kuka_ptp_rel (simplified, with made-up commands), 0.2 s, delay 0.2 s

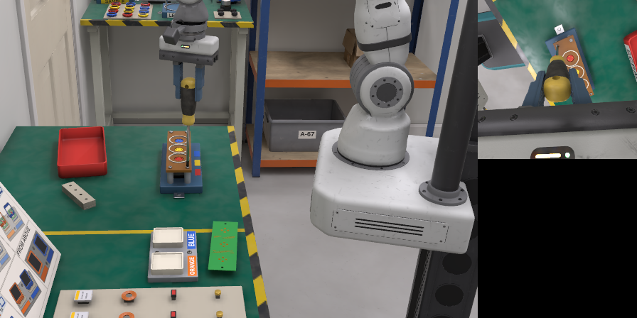R joints -10 7 123 0 49 103, 446 69 230, 1 0 -100, 100 -5 1, 31. Torso joints 500. Base. Camera 135 1241 691, 15 -88 -45, -98 -19 4

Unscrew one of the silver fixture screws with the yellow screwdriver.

PTP_REL {A1 0.11, A2 0.01, A3 -0.13, A4 0.15, A5 0.20, A6 -14.39}
GRIP(0.0)
